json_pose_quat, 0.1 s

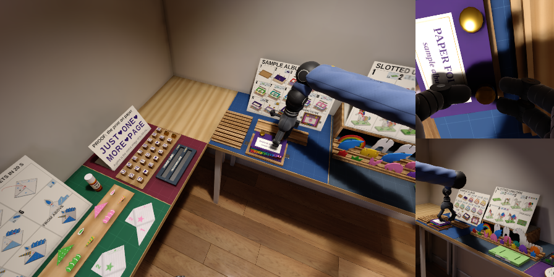R 812 -297 833, 0 0 -100, 84 -54 0, 34, tips 0 -29 158, 15 28 160, -15 27 160. Base. Camera 136 0 1589, 66 6 -75, 9 -100 0
{"arm": {"position": [0.812, -0.297, 0.833], "rotation": [0.001, -0.878, -0.479, 0.002], "gripper": 0.034, "thumb": [0.000, -0.029, 0.158], "index": [0.015, 0.028, 0.160], "middle": [-0.015, 0.027, 0.160]}, "base": [0.000, 0.000, 0.000]}

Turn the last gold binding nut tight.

{"arm": {"position": [0.812, -0.298, 0.840], "rotation": [0.001, -0.795, -0.607, 0.002]}}
